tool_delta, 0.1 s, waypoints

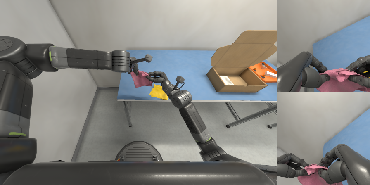R 57 383 402, -92 15 36, 37 0 93, 3, tips 15 37 124, 21 54 126, 4 56 126, -13 50 121, -27 51 109. L -15 377 425, 22 96 16, 5 15 -99, 0, tips 17 -40 125, 23 -53 127, 8 -51 126, -12 -47 122, -28 -48 109. Base. Head 0 52. Camera 1381, 0 81 59, 100 0 0

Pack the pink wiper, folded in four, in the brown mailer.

R502500495501500500504t500497501i500506500m500504500r500508500l499508500 L500500501500501500500t504456473i495528486m496514493r500499500l500499500 B500500500 E500497
